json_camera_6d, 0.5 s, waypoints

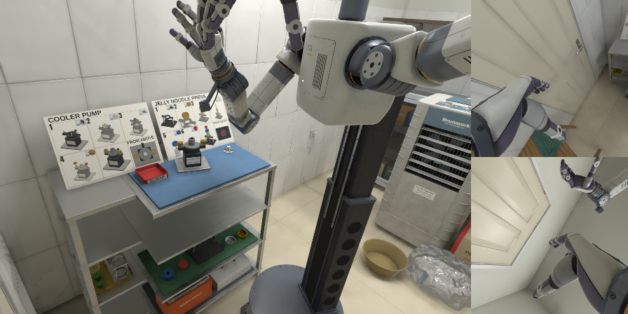R -132 -300 620, -75 -60 -27, 31 4 -95, 96, tips 15 -12 123, 23 106 124, 6 106 125, -10 40 66, -21 39 60. L 23 -148 348, -6 88 47, 97 -5 22, 96, tips 15 12 123, 21 -106 124, 4 -106 125, -13 -107 122, -28 -104 102. Camera 676, 6 -88 -47
{"right": {"position": [-0.132, -0.300, 0.620], "rotation": [-0.580, 0.799, -0.160, 0.313, 0.037, -0.949], "gripper": 0.096, "thumb": [0.015, -0.012, 0.123], "index": [0.023, 0.106, 0.124], "middle": [0.006, 0.106, 0.125], "ring": [-0.010, 0.040, 0.066], "little": [-0.021, 0.039, 0.060]}, "left": {"position": [0.023, -0.148, 0.348], "rotation": [-0.218, -0.468, 0.857, 0.974, -0.051, 0.220], "gripper": 0.096, "thumb": [0.015, 0.012, 0.123], "index": [0.021, -0.106, 0.124], "middle": [0.004, -0.106, 0.125], "ring": [-0.013, -0.107, 0.122], "little": [-0.028, -0.104, 0.102]}}

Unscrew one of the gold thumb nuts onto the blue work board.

{"right": {"position": [-0.133, -0.218, 0.752], "rotation": [-0.336, 0.856, -0.392, -0.213, -0.475, -0.854], "gripper": 0.096, "thumb": [0.015, -0.012, 0.123], "index": [0.023, 0.106, 0.124], "middle": [0.006, 0.106, 0.125], "ring": [-0.010, 0.040, 0.066], "little": [-0.021, 0.039, 0.060]}, "left": {"position": [0.023, -0.149, 0.348], "rotation": [-0.222, -0.467, 0.856, 0.973, -0.052, 0.224], "gripper": 0.096, "thumb": [0.015, 0.012, 0.123], "index": [0.021, -0.106, 0.124], "middle": [0.004, -0.106, 0.125], "ring": [-0.013, -0.107, 0.122], "little": [-0.028, -0.104, 0.102]}}
